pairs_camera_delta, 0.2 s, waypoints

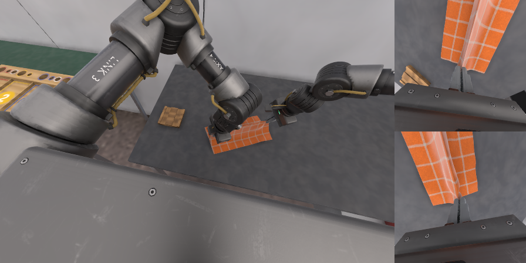R 345 -55 636, -8 26 96, -27 -94 23, 2. L 80 11 598, -7 26 96, 27 93 -23, 2. Base. Head 12 60. Camera 1403, 0 -50 -87

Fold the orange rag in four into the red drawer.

R: position x=-3 y=-5 z=+30 rotation rx=+2.0 ry=-0.1 rz=-0.2 grip=-2 | L: position x=-7 y=-4 z=+29 rotation rx=+1.9 ry=-0.5 rz=+0.2 grip=-2
